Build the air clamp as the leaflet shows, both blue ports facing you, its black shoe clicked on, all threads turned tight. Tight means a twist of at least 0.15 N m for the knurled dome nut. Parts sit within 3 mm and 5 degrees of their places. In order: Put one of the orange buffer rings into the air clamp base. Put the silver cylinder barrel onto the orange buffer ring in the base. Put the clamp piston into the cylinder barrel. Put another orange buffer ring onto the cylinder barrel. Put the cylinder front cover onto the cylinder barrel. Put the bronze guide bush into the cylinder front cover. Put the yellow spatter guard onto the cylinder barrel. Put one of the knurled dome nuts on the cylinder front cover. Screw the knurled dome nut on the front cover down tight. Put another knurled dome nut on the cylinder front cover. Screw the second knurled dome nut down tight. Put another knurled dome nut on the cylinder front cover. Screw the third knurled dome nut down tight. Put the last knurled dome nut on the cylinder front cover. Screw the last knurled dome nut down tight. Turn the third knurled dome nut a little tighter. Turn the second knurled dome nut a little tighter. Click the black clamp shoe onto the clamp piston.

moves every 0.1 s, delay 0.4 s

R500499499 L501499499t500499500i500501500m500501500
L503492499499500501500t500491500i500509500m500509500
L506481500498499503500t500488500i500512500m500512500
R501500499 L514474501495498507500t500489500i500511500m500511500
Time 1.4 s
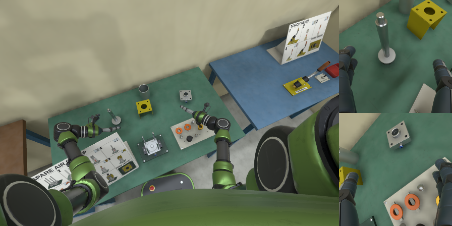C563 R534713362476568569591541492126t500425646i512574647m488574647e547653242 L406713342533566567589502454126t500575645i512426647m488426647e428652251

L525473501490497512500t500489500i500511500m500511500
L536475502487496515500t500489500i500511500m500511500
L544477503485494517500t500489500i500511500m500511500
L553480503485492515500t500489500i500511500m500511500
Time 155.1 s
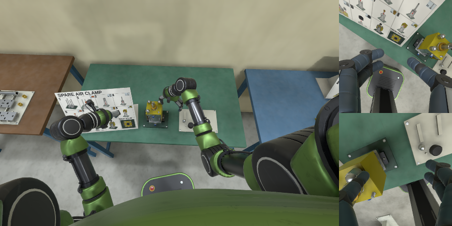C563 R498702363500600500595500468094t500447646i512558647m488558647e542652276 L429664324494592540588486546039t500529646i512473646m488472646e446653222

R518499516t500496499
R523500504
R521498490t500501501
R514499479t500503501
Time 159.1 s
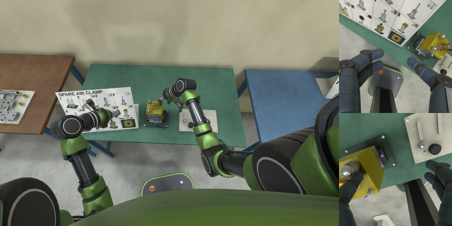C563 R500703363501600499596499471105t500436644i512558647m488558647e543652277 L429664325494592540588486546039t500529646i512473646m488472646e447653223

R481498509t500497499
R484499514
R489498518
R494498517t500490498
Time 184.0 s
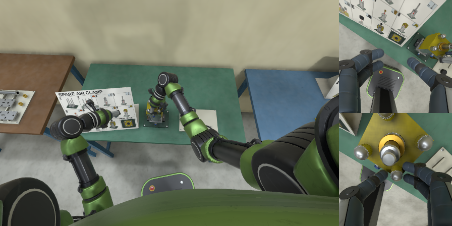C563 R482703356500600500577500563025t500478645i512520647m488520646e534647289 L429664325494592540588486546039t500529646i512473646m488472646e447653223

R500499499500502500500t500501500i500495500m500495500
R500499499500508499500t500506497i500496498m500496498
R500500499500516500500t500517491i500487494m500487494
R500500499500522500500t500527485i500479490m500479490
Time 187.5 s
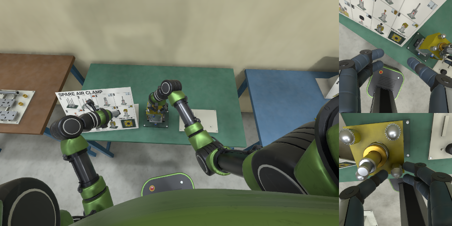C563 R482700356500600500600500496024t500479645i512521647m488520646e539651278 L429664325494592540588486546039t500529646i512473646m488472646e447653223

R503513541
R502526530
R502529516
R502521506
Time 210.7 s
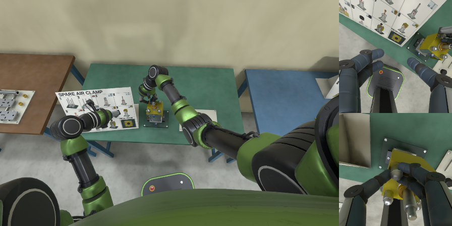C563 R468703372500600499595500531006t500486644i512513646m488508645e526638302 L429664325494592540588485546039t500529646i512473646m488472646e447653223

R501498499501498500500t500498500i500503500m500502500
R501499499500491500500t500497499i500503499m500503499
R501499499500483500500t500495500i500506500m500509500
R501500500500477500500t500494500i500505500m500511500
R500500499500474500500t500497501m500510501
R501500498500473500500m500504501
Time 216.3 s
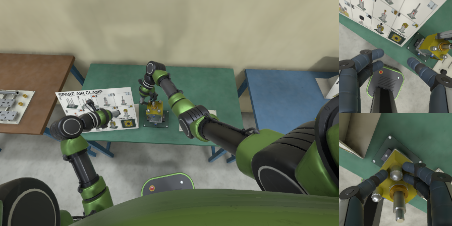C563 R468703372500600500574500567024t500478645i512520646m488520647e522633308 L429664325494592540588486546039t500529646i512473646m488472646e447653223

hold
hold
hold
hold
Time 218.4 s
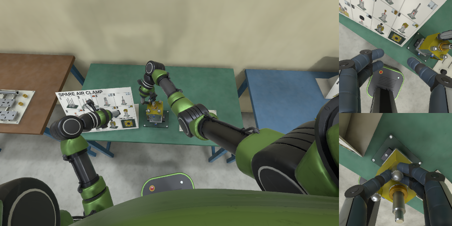C563 R468703372500600500575500566006t500488644i512511646m488511646e522633308 L429664325494592540588485546039t500529646i512473646m488472646e448653223

hold
hold
hold
hold
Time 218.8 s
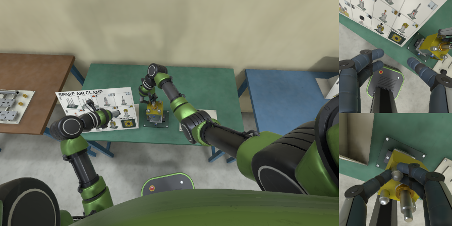C563 R468703372500600500591500541006t500488644i512510645m488512646e525637303 L429664325494592540588485546039t500529646i512473646m488472646e448653222

hold
Rt500515493i500490496m500487495
R502497498t500499500i500499500m500499500
Rt500499500i500502500m500501500
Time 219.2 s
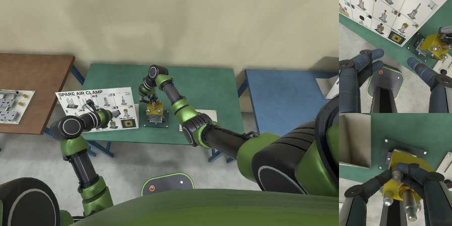C563 R468703372500600500595500533007t500487644i512510645m488513646e526638301 L429664325494592540588485546039t500529646i512473646m488472646e448653222

R502497498t500498500i500503500m500503500
Rt500498500i500504500m500504500
Rt500496500i500507500m500505500
Rt500495500i500508500m500504500
Rm500503500
Rt500498500i500503500
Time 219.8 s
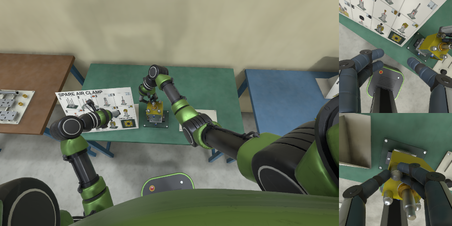C563 R468703372499600500595501532012t500484645i512512646m488515647e526639301 L429664325494592540588486546039t500529646i512473646m488472646e447653222

hold
hold
Ri500500501
R501496499
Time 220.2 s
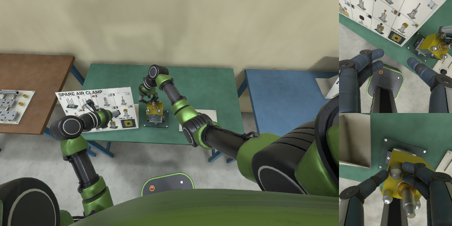C563 R468702372500600500595501532024t500479645i512520646m488519647e526639302 L429664325494592540588486546039t500529646i512473646m488472646e447653223

R501486500502501501500
R502474501504502502500
R504465503508504506500
R508460503512507510500
R515461497515510513500
R524463488516512514500
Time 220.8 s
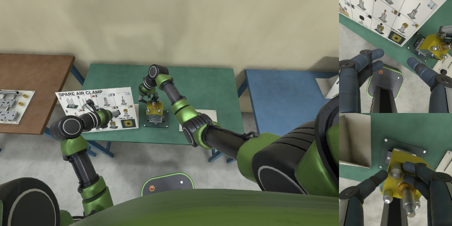C563 R468701372499600500595501532025t500478645i512521647m488520647e526639301 L429664325494592540588486546039t500529646i512473646m488472646e447653223

R534471473515513513500
R543479459513513511500
R548489450512512510500
R549495446510511508500
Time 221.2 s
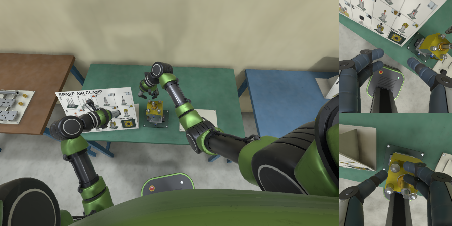C563 R469690373491599511596506526025t500478645i512521647m488520647e531643295 L429664325494592540588485546039t500529646i512473646m488472646e447653223

R542499452508509506500
R533500462506507504500
R520500476
R511500487
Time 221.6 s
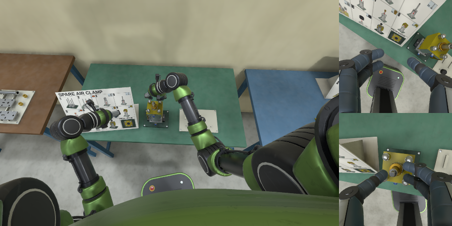C563 R480683364481594527598515515025t500478645i512521647m488520647e542652274 L429664325494592540588485546039t500529646i512473646m488472646e447653223

hold
hold
hold
hold
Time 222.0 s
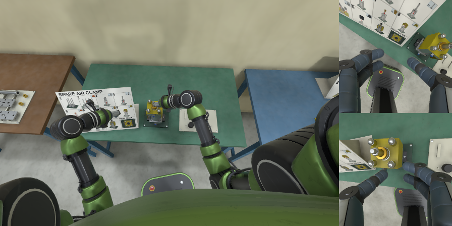C563 R491683352479591536598520508025t500478645i512521647m488520647e551654255 L429664325494592540588486546039t500529646i512473646m488472646e447653224

hold
B502506504
R500500499 B506518510
B510531517
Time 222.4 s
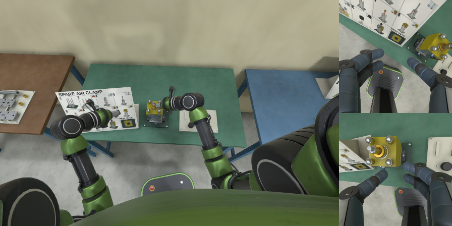C563 R492683351479591536598520507025t500478645i512521647m488520647e552654253 L429664325494592540588486546039t500529646i512473646m488472646e447653223

B513542523
B516551528
B518558531
B519561533
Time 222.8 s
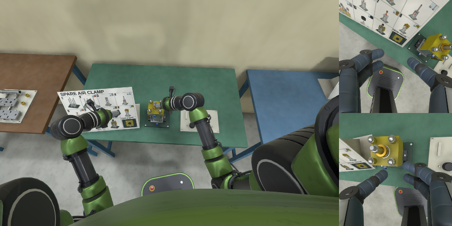C563 R491683351478591536598521507025t500478645i512521647m488520647e549654253 L428664325494592540588486546039t500529646i512473646m488472646e444653224

B518561534
B517558533
B516553530
B514545526
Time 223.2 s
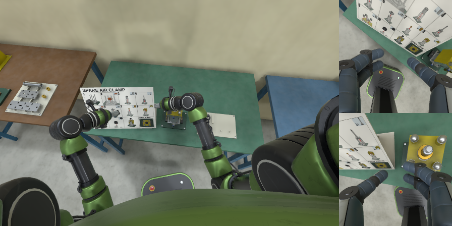C563 R492683351479591536598520507025t500478645i512521647m488520647e551654253 L428664325494592540588486546039t500529646i512473646m488472646e447653223

B511535520
B508523513
B504511506
hold
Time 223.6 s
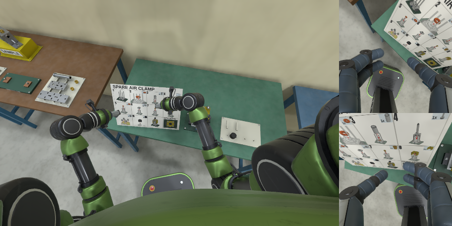C563 R493683350479591536598520507025t500478645i512521647m488520647e553654252 L430664325494592540588485546039t500529646i512473646m488472646e448653223

hold
hold
hold
hold
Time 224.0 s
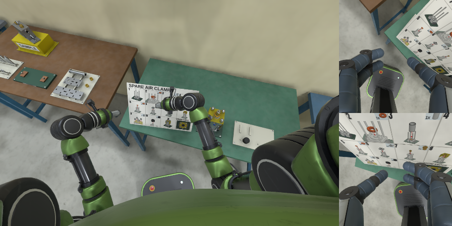C563 R494683350479591536598519507025t500478645i512521647m488520647e554654252 L431664325495592540587485546039t500529646i512473646m488472646e450653223

hold
hold
hold
hold
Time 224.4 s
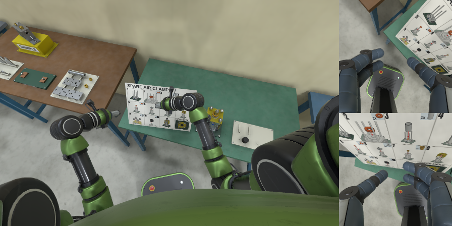C563 R492683351479591536598520507025t500478645i512521647m488520647e550654253 L429664325494592540588486546039t500529646i512473646m488472646e446653223

hold
hold
hold
hold
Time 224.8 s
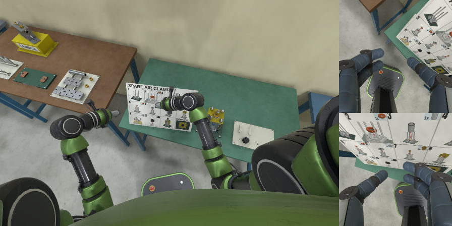C563 R492683351479591536598520507025t500478645i512521647m488520647e552654253 L429664325494592540588485546039t500529646i512473646m488472646e448653223

R505490498500502500500
R514482497500504500500
R532481496499510501500
R549487495498516502500
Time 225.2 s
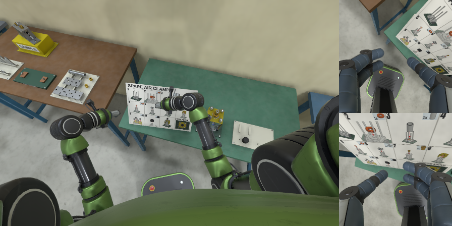C563 R492683351479591536598520507025t500478645i512521647m488520647e551654253 L429664325494592540588486546039t500529646i512473646m488472646e447653223

R561495495496520501500
R566501494494522500500
R566506495491522498500
R564510495488521497500
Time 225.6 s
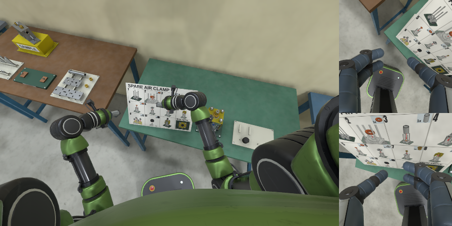C563 R496679350480591537598520503025t500478645i512521647m488520647e552654251 L429664325494592540588486546039t500529646i512473646m488472646e447653223

R562514496485520496500
R560518496484519496500
R559521497483519497500
R558523496484518497500
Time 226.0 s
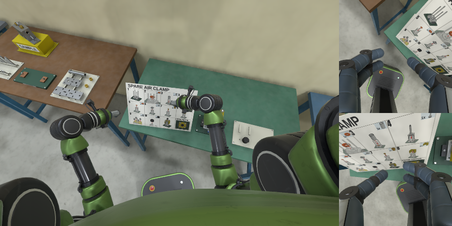C563 R515678349487593535596521481025t500478645i512521647m488520647e552653244 L429664325494592540588486546039t500529646i512473646m488472646e447653223

R557525496484518498500
R554526496484518498500
R546522497486515499500
R535518497490512499500
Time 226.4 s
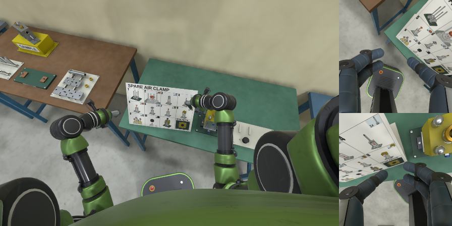C563 R534684348496597522590513459025t500478645i512521647m488520647e550653245 L429664325494592540588486546039t500529646i512473646m488472646e447653223

R522511498494508499500
hold
hold
hold
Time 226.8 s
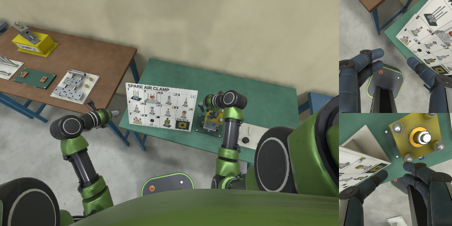C563 R550692347499600506581504442025t500478645i512521647m488520647e549654251 L429664325494592540588486546039t500529646i512473646m488472646e447653223

R500499499500500500500
hold
R500501499
R500509498
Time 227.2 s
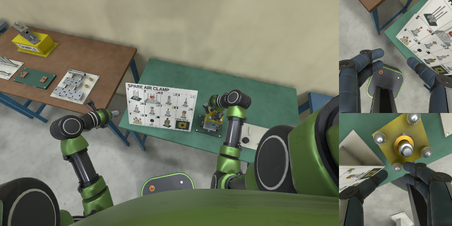C563 R556694346500600500577500436025t500478645i512521647m488520647e549654252 L429664325494592540588486546039t500529646i512473646m488472646e447653223

R500518498
R500523497
R500522498
R500515498
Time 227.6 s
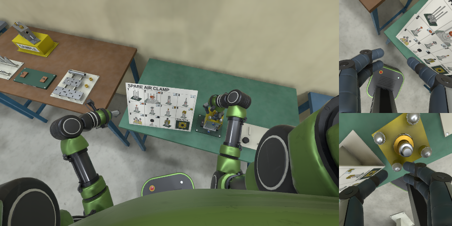C563 R556695347500600500577500436025t500478645i512521647m488520647e549654253 L429664325494592540588486546039t500529646i512473646m488472646e447653223

R500508499
hold
hold
hold
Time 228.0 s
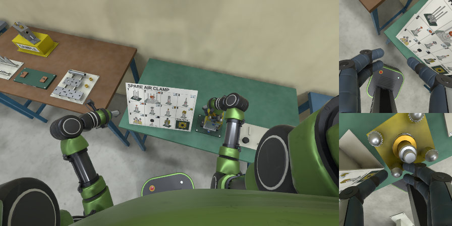C563 R556701346500600500577500436025t500478645i512521647m488520647e549654252 L429664325494592540588486546039t500529646i512473646m488472646e447653223

hold
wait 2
R499500499
hold
hold
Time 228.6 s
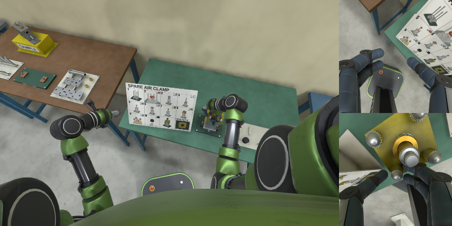C563 R556703346500600500577500436025t500478645i512521647m488520647e549654251 L429664325494592540588486546039t500529646i512473646m488472646e447653223

hold
R500499498t500503501i500495500m500496500
Rt500504501i500494500m500495500
Rt500504500i500494499m500495500
Rt500506500i500494500m500495500
Rt500506500i500494500m500495500
R500499499500502500500t500505500i500499500m500495500
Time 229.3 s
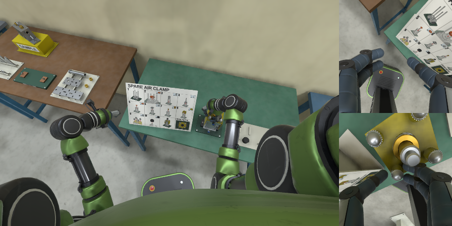C563 R555703346500600500577500436024t500479645i512520647m488520647e549654251 L429664325494592540588486546039t500529646i512473646m488472646e447653223

R500499499500508500500t500500499i500500499m500497500
R500500499500516500500t500512494i500489495m500491496
R501500499500522500500t500523488i500480491m500484492
R501499499500525500500i500480492m500484492
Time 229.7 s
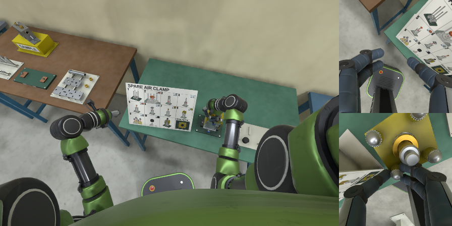C563 R555703346500600500577500436012t500485646i512514648m488514647e549654251 L429664325494592540588486546039t500529646i512473646m488472646e447653223

R501498499500527500500i500482493
R500498499500527500500t500524488i500481492m500483492
R500498499500528500500t500526485i500479490m500481490
R500499499501528500500t500529483i500478489m500478489
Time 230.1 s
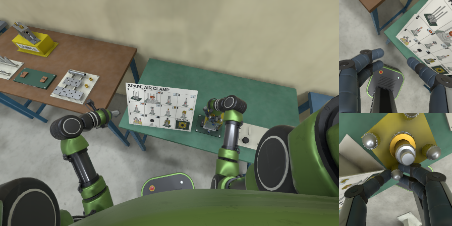C563 R556703346500600500568500427008t500487645i512513646m488511646e548654249 L429664325494592540588486546039t500529646i512473646m488472646e447653223

R500499499501528500500
R500498498501527500500t500528484m500476488
R499498498500520500500
hold
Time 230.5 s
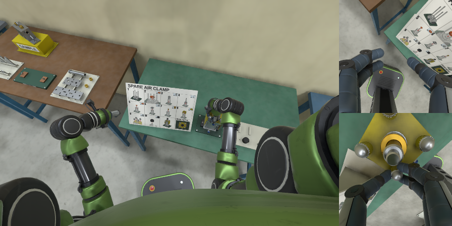C563 R556703346500600499545499411006t500487644i512511646m488511646e548653246 L429664325494592540588486546039t500529646i512473646m488472646e447653223

hold
hold
hold
hold
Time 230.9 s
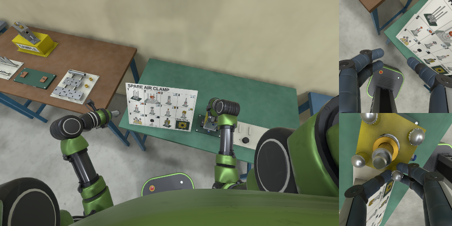C563 R556703346500600500520500402007t500487644i512510646m488512646e548653244 L429664325494592540588486546039t500529646i512473646m488472646e447653223

Rt500522489i500484493m500481491
Rt500508497i500495498m500493498
R499497498t500499500i500501500m500501500
Rt500498500i500502500m500501500
R498497498t500497500i500504500m500502500
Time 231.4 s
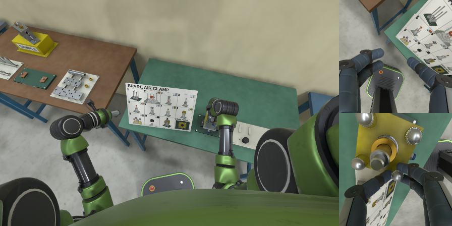C563 R556703346500600500516499401007t500487644i512510646m488513646e548653243 L429664325494592540588486546039t500529646i512473646m488472646e447653223

Rt500497500i500504500m500503500
Rt500494500i500509500m500505500
Ri500508499
Rt500498501i500506500
